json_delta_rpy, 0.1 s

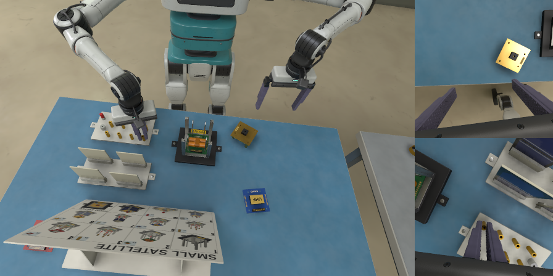R 532 -221 890, 0 1 -100, 26 -97 -1, 10. L 449 269 989, 0 0 -100, 0 -100 0, 128. Base. Camera 959 -50 1603, -51 8 -86, 2 100 8

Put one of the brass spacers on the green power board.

{"right": {"position": {"x": 0.0, "y": -0.3, "z": 6.9}, "grip": 0.00}}
